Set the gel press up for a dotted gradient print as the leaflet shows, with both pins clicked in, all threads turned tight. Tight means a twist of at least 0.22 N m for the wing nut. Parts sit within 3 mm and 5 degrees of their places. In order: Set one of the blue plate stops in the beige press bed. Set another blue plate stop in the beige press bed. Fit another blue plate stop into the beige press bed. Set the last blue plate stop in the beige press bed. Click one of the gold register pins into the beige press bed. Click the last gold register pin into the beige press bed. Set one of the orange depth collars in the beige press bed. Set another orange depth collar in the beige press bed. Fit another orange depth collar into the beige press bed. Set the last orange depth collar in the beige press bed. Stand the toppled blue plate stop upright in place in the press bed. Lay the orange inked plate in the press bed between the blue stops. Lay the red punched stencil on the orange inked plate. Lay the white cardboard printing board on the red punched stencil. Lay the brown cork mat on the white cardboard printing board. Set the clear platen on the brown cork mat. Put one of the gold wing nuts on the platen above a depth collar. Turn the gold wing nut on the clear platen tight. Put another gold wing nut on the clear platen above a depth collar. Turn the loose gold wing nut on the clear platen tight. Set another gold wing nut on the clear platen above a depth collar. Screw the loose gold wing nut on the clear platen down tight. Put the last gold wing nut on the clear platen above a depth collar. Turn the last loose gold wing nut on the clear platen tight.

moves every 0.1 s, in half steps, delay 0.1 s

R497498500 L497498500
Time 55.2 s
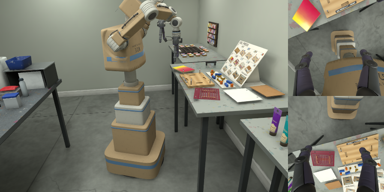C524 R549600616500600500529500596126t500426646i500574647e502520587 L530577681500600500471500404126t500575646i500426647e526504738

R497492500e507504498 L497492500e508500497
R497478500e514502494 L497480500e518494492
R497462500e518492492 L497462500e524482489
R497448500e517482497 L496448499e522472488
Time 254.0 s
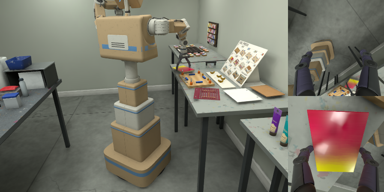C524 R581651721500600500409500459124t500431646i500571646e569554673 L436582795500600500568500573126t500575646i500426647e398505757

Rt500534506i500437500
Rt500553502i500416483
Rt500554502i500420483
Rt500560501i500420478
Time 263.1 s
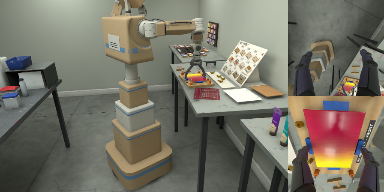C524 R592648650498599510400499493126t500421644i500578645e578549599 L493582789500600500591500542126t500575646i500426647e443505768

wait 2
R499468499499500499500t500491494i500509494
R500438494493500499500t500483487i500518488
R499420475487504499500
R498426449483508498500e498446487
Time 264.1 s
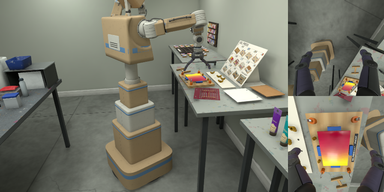C524 R592633635500600501400500500126t500404631i500595633e578537588 L493582789500600500591500542126t500575646i500426647e443505768

R500500383500516500500
R498498384500516500500
R501496384499516501500
R501498384499516501500
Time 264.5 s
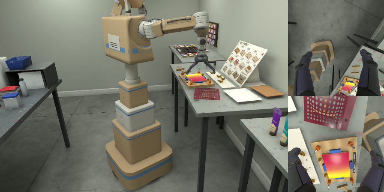C524 R593633611500600501401500512126t500404631i500595633e574538565 L493582789500600500591500542126t500575646i500426647e443505768

R501500384497518500500
R500502388499516499500
R500522400499514499500
R501544416500512500500
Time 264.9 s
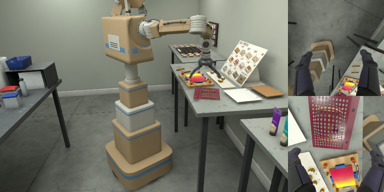C524 R593633587500600501403500524126t500404631i500595633e565542547 L493582789500600500591500542126t500575646i500426647e443505768

R501556449
R498548482
R497528497499500499500e506516508
hold
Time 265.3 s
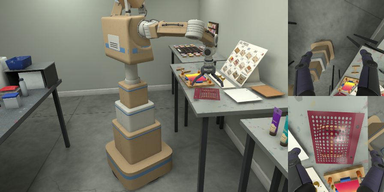C524 R594644575499600501404499529126t500404631i500595633e561546542 L493582788500600500591500542126t500575646i500426647e443505768

hold
hold
hold
hold
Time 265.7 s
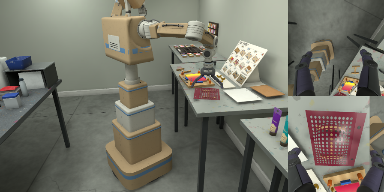C524 R594645575500600500404500529126t500404631i500595633e561548542 L493582788500600500591500542126t500575646i500426647e443505768

R497496503
R499496504
hold
hold
hold
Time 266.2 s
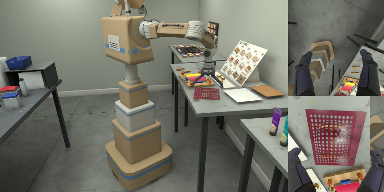C524 R594645576500600500404500529126t500404631i500595633e561548542 L493582789500600500591500542126t500575646i500426647e443506768

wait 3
R499518501
R499538501
R497550500
R497546500
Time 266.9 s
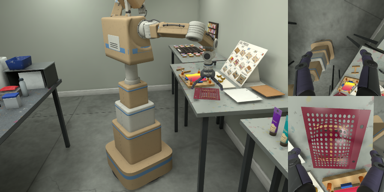C524 R594650576500600500404500529126t500404631i500595633e563549543 L493582789500600500591500542126t500575646i500426647e443506768

R499540499
R500532500
R497520500
hold
